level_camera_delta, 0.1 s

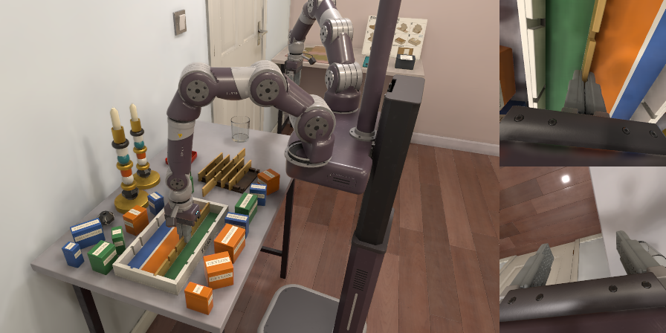R 211 575 1654, 0 100 0, -42 0 -91, 94. L -195 777 836, 0 100 0, -94 0 33, 6. Base. Camera 813, 0 53 85, 100 -1 0

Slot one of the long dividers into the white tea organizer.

R499500500500500500500 L500502500500500500494 B500500500
